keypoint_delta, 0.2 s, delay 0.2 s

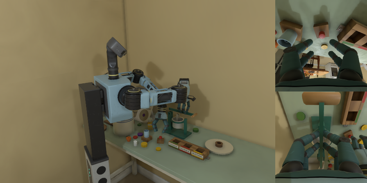R 312 583 1378, 0 100 0, -69 0 -73, 2, tips 18 -9 130, 19 10 130, -19 9 131, -19 -9 131. L 126 684 1293, -13 94 -31, 92 0 -40, 41, tips 19 29 131, 19 -29 131, -19 -29 131, -19 29 131. Base. Camera 778, -1 29 96, 100 5 0

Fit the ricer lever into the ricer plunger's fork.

R499505500498501497504501504t500519490i500470481m500469480r500530481 L500500500504500498496500502t500500499i500500500m500500500r500500500 B500500500
